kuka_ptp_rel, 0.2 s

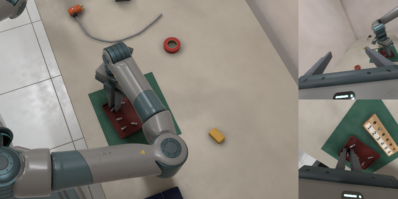R joints 76 22 -85 113 -96 98 65, 475 -50 21, -12 -6 -99, 42 -91 0, 15. L joints 41 31 13 93 -75 90 -58, 656 296 320, 33 -94 -7, -91 -30 -29, 128. Torso joints 645. Camera 168 -772 1514, 25 40 -88, 86 -51 1

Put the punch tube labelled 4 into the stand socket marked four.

R: PTP_REL {A1 -0.13, A2 0.01, A3 -0.08, A4 -0.01, A5 -0.15, A6 -0.08, A7 -0.02}
L: PTP_REL {A1 0.02, A2 0.00, A3 -0.01, A4 -0.05, A5 -0.01, A6 0.01, A7 -0.02}
